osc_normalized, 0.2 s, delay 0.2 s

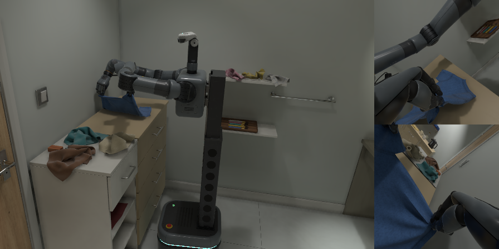R 707 -226 1096, 23 3 -97, 15 99 7, 0, tips 14 38 124, 23 46 123, 6 51 125, -13 48 121. L 466 -132 1144, 0 -4 -100, 17 98 -4, 0, tips 16 -38 124, 24 -53 125, 6 -52 125, -13 -47 121. Base. Camera -65 1776 1735, 7 -92 -38, -99 -9 5

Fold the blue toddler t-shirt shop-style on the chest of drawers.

[-0.015, -0.056, 0.115, 0.001, -0.013, 0.008, 1.00, 0.000, 0.000, 0.000, 0.000, 0.000, 0.000, 0.000, 0.000, 0.000, 0.000, 0.000, 0.000, -0.021, -0.096, 0.128, -0.023, -0.009, 0.014, 1.00, 0.000, 0.000, 0.000, 0.000, 0.000, 0.000, 0.000, 0.000, 0.000, 0.000, 0.000, 0.000, 0.000, 0.000, 0.000]
